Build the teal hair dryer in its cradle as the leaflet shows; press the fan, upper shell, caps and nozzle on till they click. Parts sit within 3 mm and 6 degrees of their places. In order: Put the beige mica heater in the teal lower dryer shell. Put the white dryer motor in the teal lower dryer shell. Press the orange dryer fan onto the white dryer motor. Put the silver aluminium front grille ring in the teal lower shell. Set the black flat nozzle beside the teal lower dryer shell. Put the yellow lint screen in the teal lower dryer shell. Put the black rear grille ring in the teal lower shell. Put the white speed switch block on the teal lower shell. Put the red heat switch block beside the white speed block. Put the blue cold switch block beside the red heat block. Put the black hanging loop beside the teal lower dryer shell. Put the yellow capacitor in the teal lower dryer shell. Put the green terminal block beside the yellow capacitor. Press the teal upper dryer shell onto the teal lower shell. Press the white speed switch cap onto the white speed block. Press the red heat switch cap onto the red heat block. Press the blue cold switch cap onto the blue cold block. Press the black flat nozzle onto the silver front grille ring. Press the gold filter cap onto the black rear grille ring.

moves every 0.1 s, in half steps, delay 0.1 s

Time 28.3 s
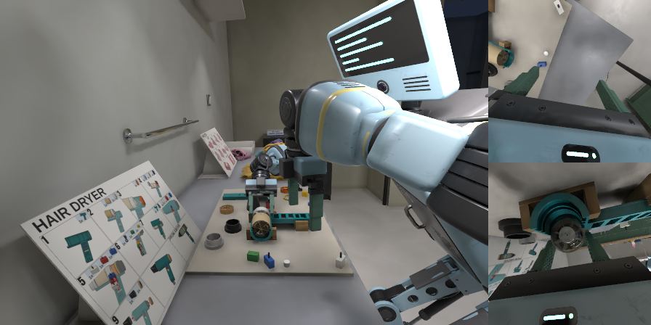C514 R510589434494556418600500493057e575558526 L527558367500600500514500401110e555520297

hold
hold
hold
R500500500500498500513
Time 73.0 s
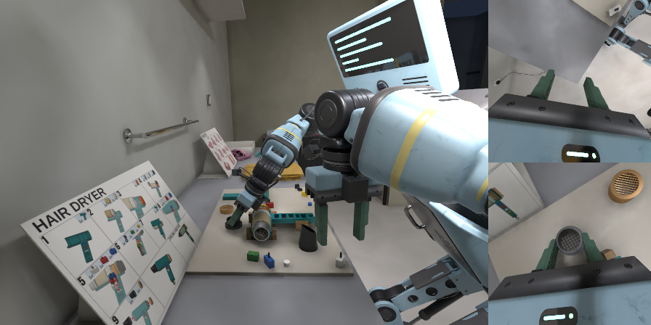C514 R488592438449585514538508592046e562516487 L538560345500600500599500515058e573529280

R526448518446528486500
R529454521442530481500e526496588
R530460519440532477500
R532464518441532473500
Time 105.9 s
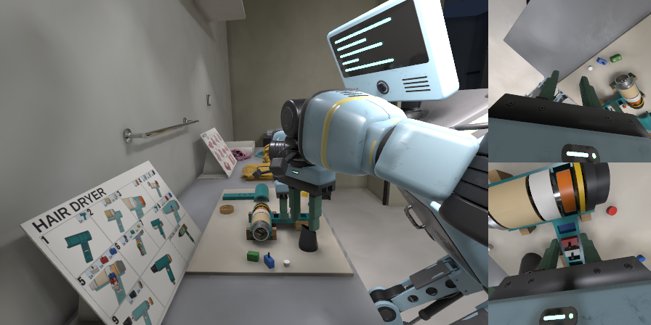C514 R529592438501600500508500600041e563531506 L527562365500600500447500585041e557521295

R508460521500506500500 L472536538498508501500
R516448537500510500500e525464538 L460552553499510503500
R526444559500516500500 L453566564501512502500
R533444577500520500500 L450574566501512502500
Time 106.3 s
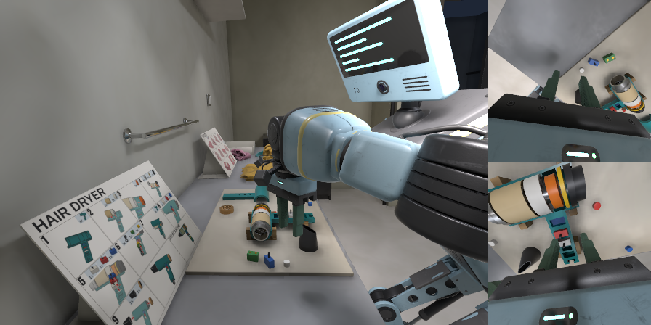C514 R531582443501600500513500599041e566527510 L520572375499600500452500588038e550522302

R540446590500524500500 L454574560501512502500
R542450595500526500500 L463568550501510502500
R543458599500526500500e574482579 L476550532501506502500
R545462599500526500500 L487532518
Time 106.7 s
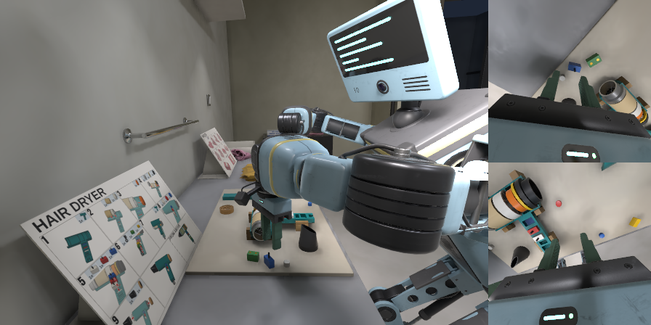C514 R540571463500600500531500595041e578522527 L511587387499600500459500591038e541528314

R546466600502528499500 L496516506
R544472601502528499500
R542480595500526500500
R538486586500522500500e576508544
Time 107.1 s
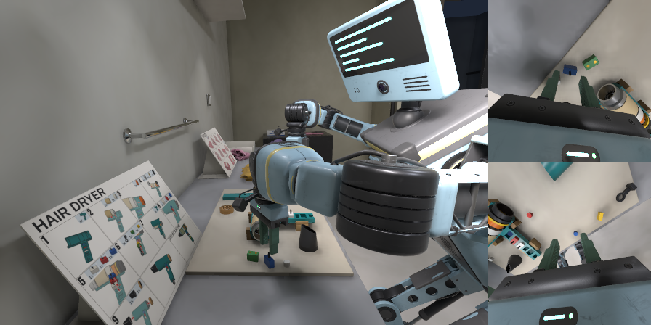C514 R550564485500600500549500587041e596521542 L510590388498600500460500592038e539530316

R528492564501516497500
R517496541501510497500
R507498519500506500500
L498500501
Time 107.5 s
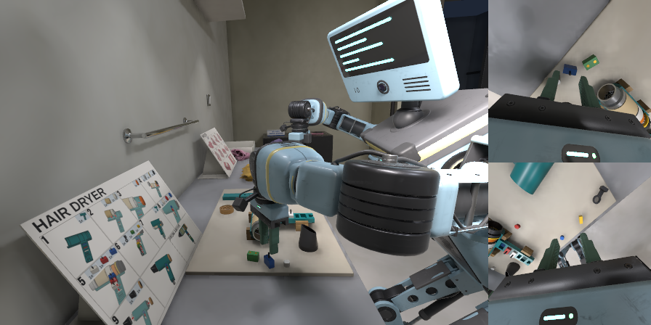C514 R556563497500600500559500581041e609523550 L510590388498600500460499592038e539530316

hold
hold
L500510500
L500520500
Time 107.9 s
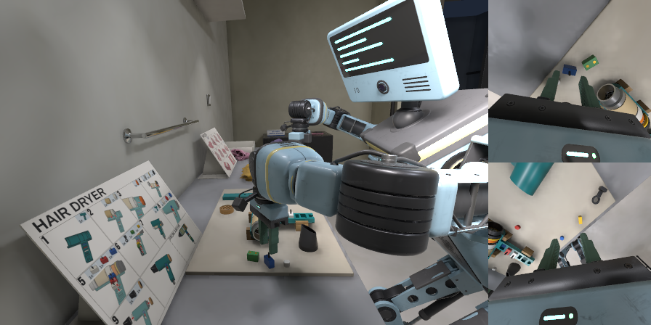C514 R556563497500600500559500581041e610523550 L510590388498600500460499592038e539530316

L500532500e497508503
L500538500e496510506
L501532502
L500522500
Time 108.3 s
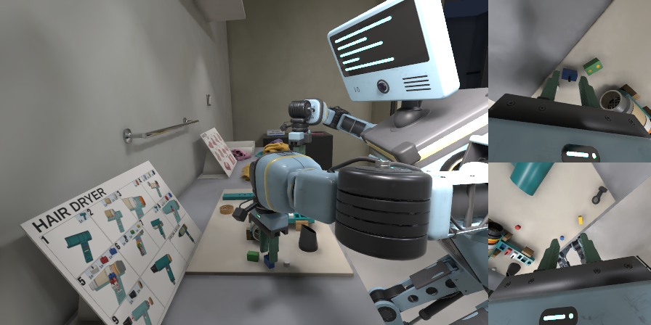C514 R555563497500600500559500581041e609523550 L510598388498600500460500592038e538532317

L500510500500500500500
hold
hold
L500500500498500501486
hold
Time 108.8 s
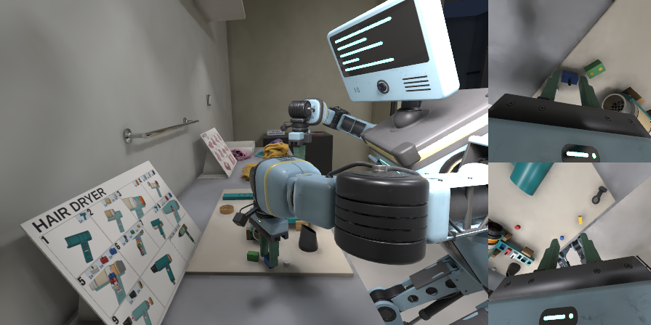C514 R555563497500600500559500581041e609523550 L510599388498600500460500592038e538533317

L500500500500500500500
hold
hold
hold
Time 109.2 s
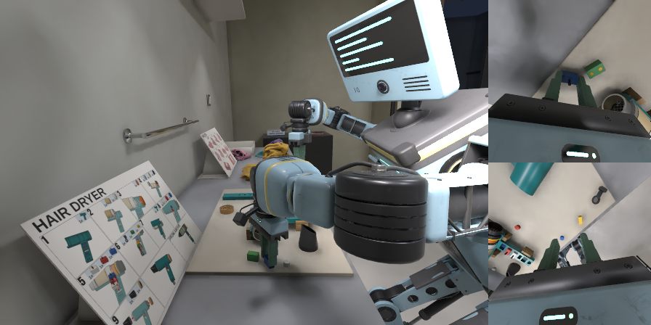C514 R555563497500600500559500581041e609523550 L510599388498600499460500592029e538533317

L500490500
L501476502
L502458510500504500500
L506446521499508498500
L510440543499512498500
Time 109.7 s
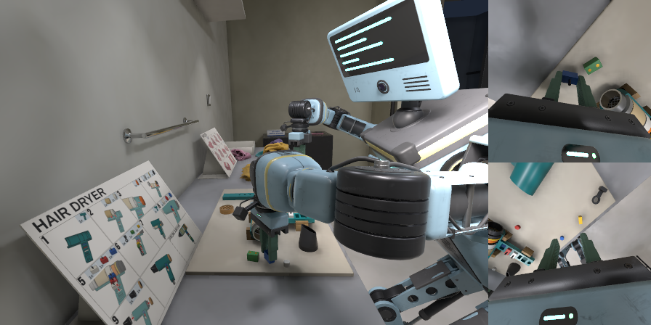C514 R555563497500600500559500581041e609523550 L510594389498600499461500592029e538531317

L514444565499518498500
L519452587497524497500e480466580
L522462599497528497500
L524474604499530496500
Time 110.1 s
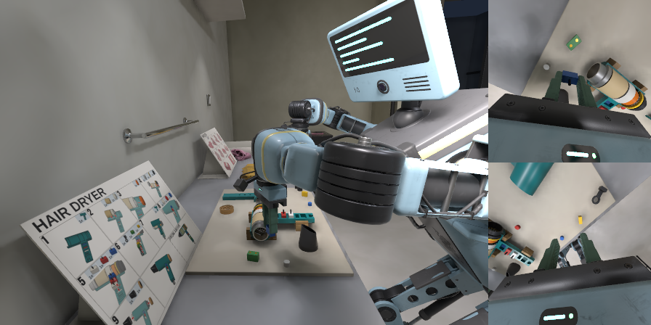C514 R555563497500600500559500581041e609523550 L513582402500600498473502596029e535525329

R500500500 L524486606500532496500
L523498602500530496500
L523510596499528496500
L518522577499522498500
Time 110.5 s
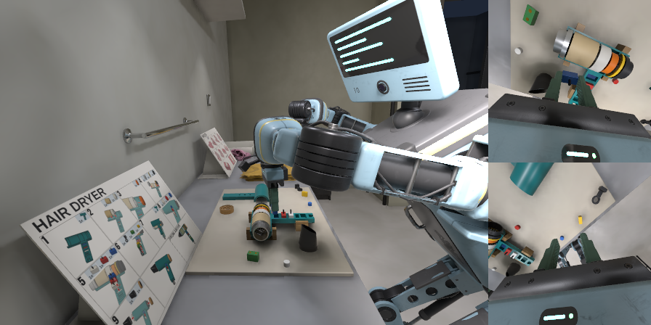C514 R556563497500600500559500581041e609523550 L519579425503600496496504600029e532523351

L512532555501516497500
L504532528502508499500
L502526510
hold
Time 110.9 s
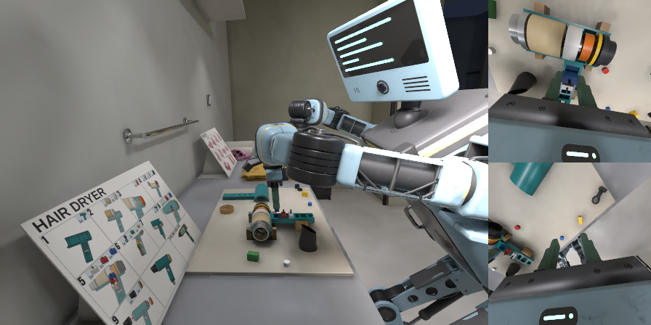C514 R556563497500600500559500581041e609523550 L522584438504600496509504600029e532527364

L500504500
hold
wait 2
L500506500
L498512501499502498500
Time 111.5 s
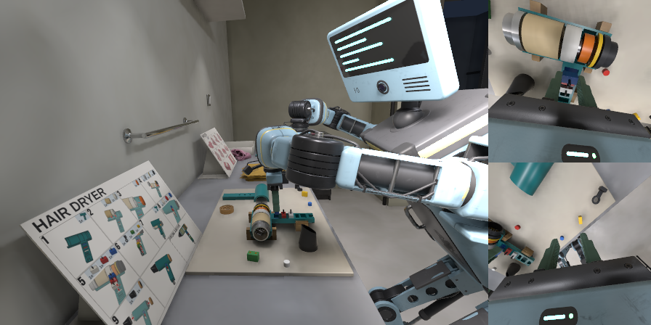C514 R556563497500600500559500581041e609523550 L522586438503600496509504600029e532528364

L498514501
L498512501500500500500
L501508502
L499506503
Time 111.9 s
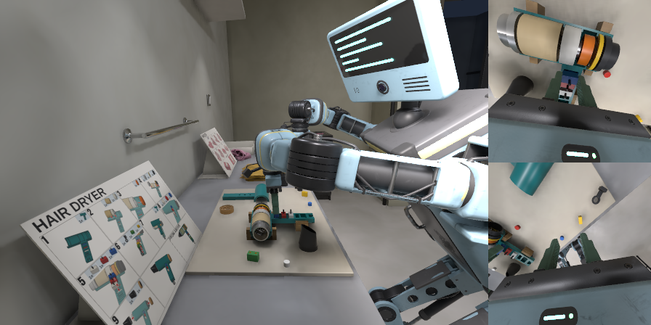C514 R555563497500600500559500581041e609523550 L521589438504600496509504599029e532530364

L497504503
L495502504
L497502503
L497500503
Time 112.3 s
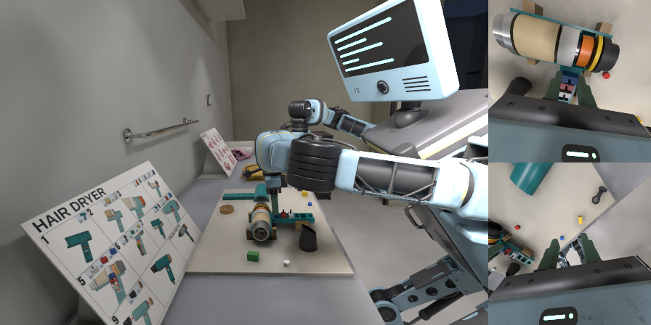C514 R556563497500600500559500581041e609523550 L521590439504600495509504599029e532530365

L497502503
L497504503
L498506501
L500508500
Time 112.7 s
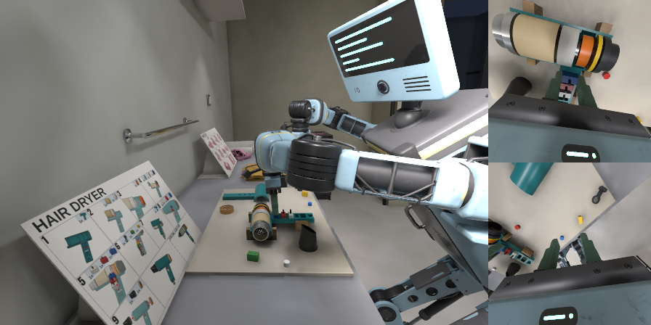C514 R556563497500600500559500581041e609523550 L521590439504600495509504599029e532530365

hold
L500502500
hold
hold
L499504498504500505500
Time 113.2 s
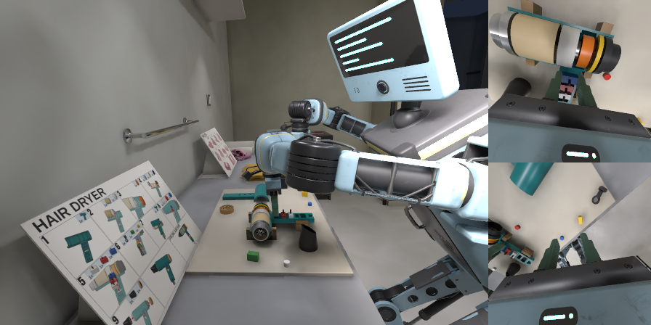C514 R556563497500600500559500581041e609523550 L521591439504600496509504599029e532531365

L501506497507500508500
L501508497505500509500
L502508499504500505500
hold
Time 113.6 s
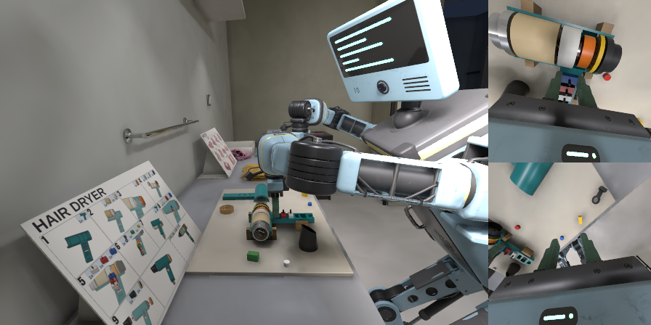C514 R556563497500600500559500581041e609523550 L521592438499600499509501600029e531531362

hold
hold
L500500500500500500512
hold
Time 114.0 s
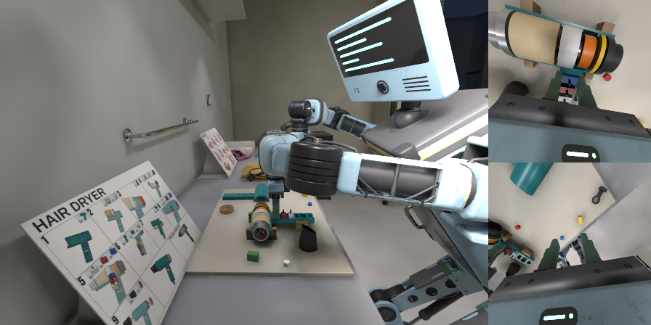C514 R556563497500600500559500581041e609523550 L521593438499600500509500600029e531531362

hold
hold
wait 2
R500510513500508500495 L500488500
R502522529500518500500 L500474500e504480499
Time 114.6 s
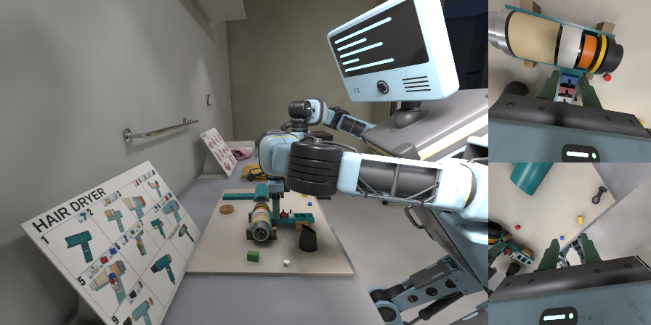C514 R555563497500600500560500580041e609523550 L521592438499600500509500600041e531531362

R506538551500530500500 L501458491500498500500
R509554569500542500500 L502446478498494501500
R511568581499550498500 L504440454500490500500
R510576586500554500500 L507442431500484500500
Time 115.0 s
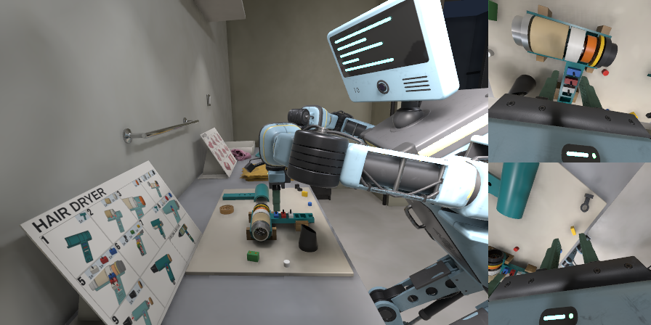C514 R557572510500600499578500562036e617529554 L522582435498600500506500600041e532526359

R510574579500550500500 L508448412500480500500
R509568569500542500500 L509454398499478498500
R505552549500530500500 L509460392499476498500
R505534530502520499500 L508464390499474498500e530480397
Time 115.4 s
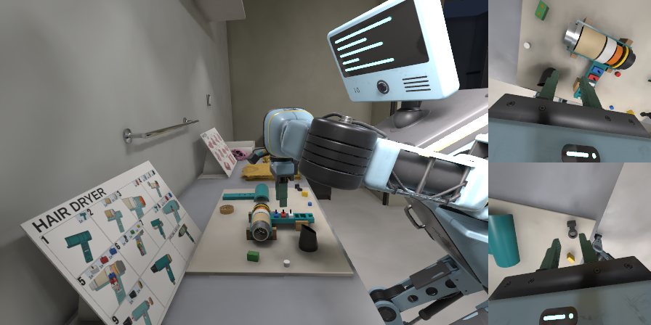C514 R559588526500600499595500532036e628537558 L523571415498600500491500600041e534520341

R501516515502510499500 L510468388499474498500
L512472387499476498500
L512478387499476498500
L510484388499474498500
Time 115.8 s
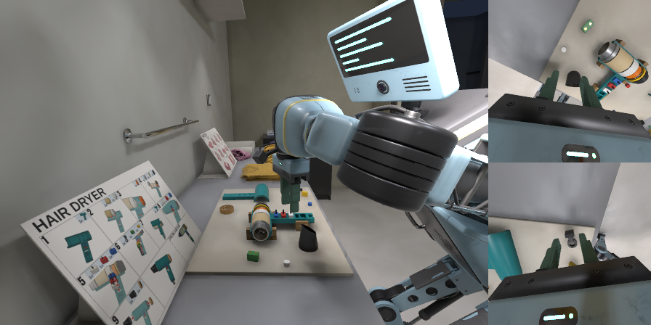C514 R559591528501600499597500525036e630539558 L525565391499600500472499596041e542517318

L508490395499476498500
L508492407497478499500e552512427
L507496431497484499500
L503498456499490498500
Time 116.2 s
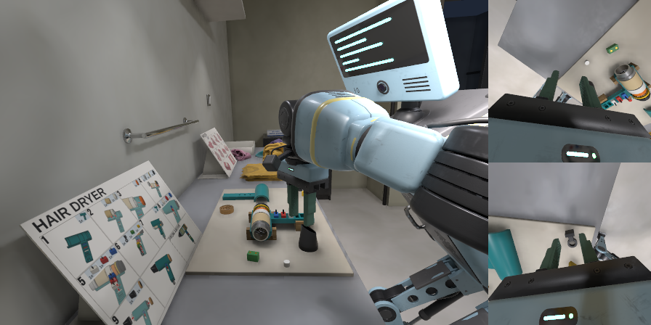C514 R559591528501600499597500526036e630539558 L527562369500600500456500590041e553521299

L501500478
hold
hold
hold
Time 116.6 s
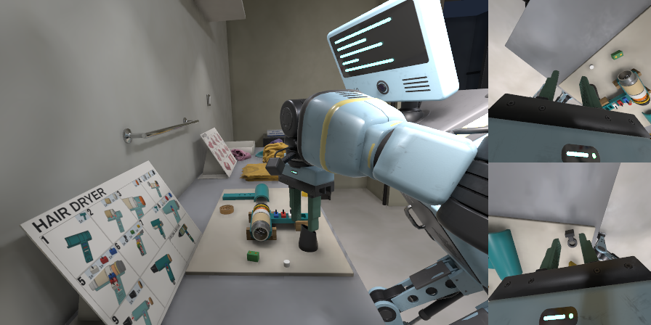C514 R559591528501600499597500526036e630539558 L527562365500600500453500588041e556522295

hold
R500508500e502496499
R500516500e504498499
R502526499498500501500e504504499
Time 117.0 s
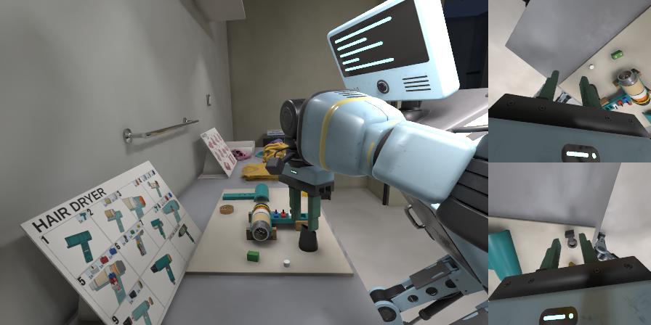C514 R559592528501600499597500526036e630539558 L527562365500600500453500588041e556522295

R502532499e505508502
R500526500e503504501
R500518500
hold
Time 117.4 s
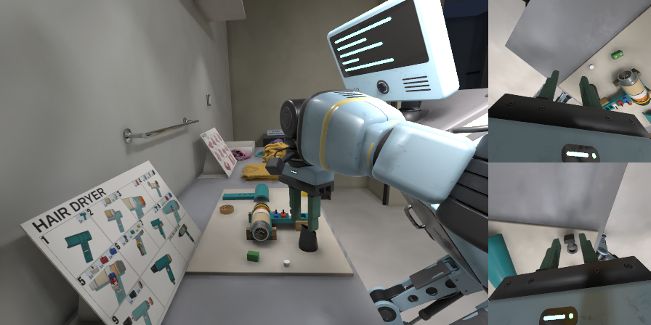C514 R559598528500600498597500525036e631540558 L527562365500600500453500588041e556522295

hold
R500500500
R500500500500500500478
hold
hold
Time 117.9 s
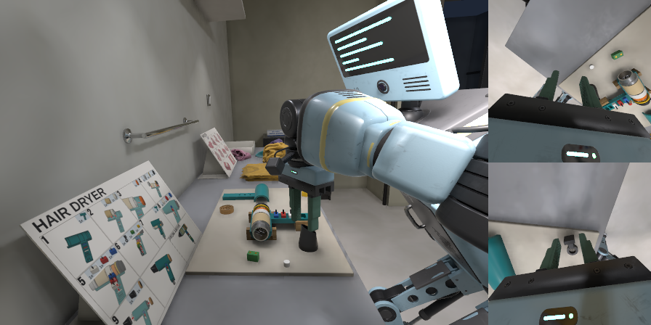C514 R559598528500600499597500525032e631540558 L527562365500600500453500588041e556522295

hold
hold
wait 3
R500490496
R500480489500496500500
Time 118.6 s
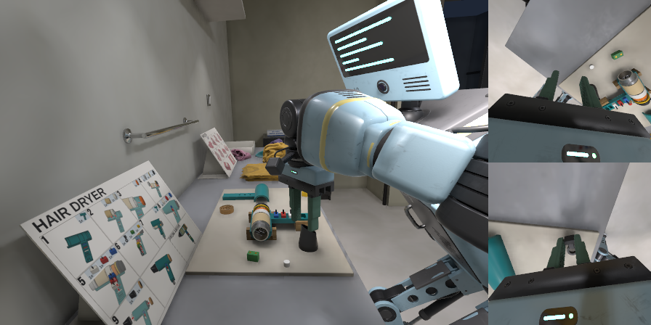C514 R559598528500600498597500525019e630540558 L527562365500600500453500588041e556522295

R497468469500488500500
R494462444499478498500
R490462416499468496500
R490466397499462496500e432472483
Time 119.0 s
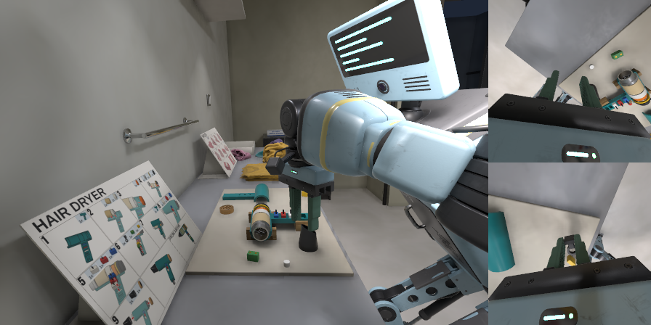C514 R558590517502600498592499540019e624537557 L528562365500600500453500588041e556522295

R489470389497458497500e423468475
R489472385495456498500e418470469
R489476385495456498500e413472460
R491480384497456497500
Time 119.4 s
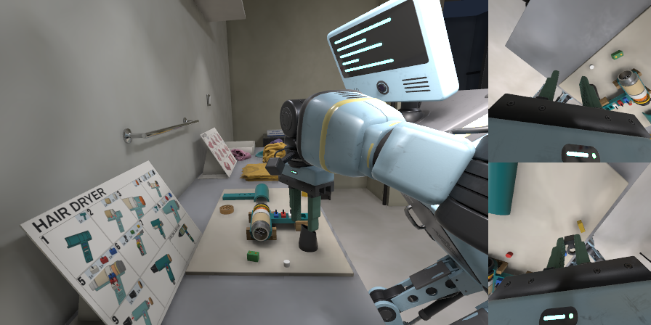C514 R556585495504600498576498564019e610532552 L527562365501600500453500588041e556522295

R490484382495456498500
R490488382495456498500
R489492383495456498500e414482429
R489496383495456498500e418484422
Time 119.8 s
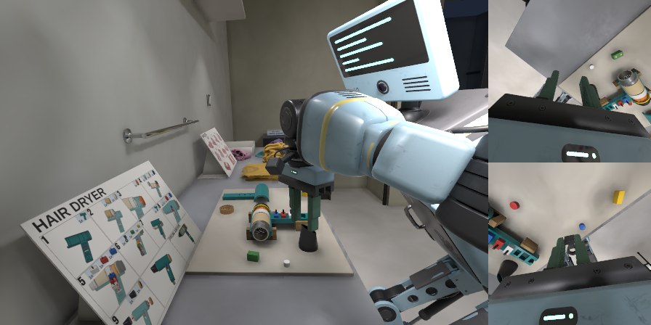C514 R554581470507600497551499586019e590527541 L527562365500600500453500588041e556522295

R489498385493456498500e425492417
R490502386493458498500e430504415
R492510403493464498500e444508423
R493518424496470500500
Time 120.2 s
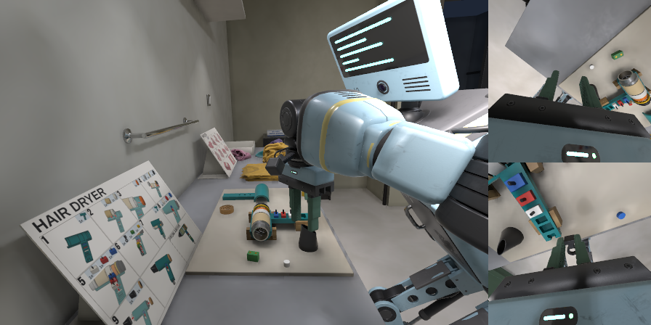C514 R552582445510599496521502598019e573525522 L527562365501600500453500588041e556522295

R495520453497482499500
R497516475498490501500
R499510492
hold
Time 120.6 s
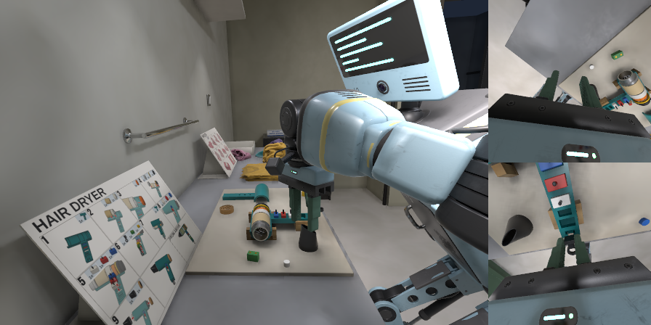C514 R551585436511599495508504600019e566528512 L527562365500600500453500588041e556522295

hold
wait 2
R500506500
R500514500
R501516502
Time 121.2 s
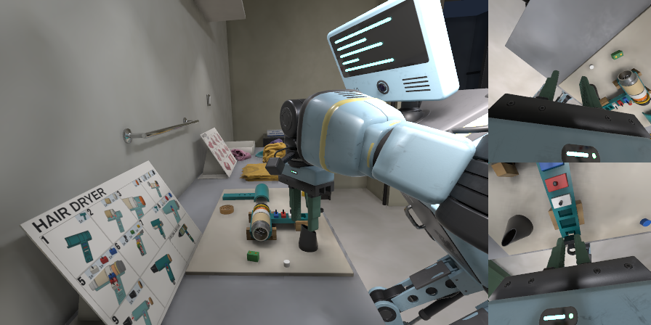C514 R551586436511599495508504600019e566528512 L527562365500600500453500588041e556522295

R499512503
R499508503
R499506503
R497504503
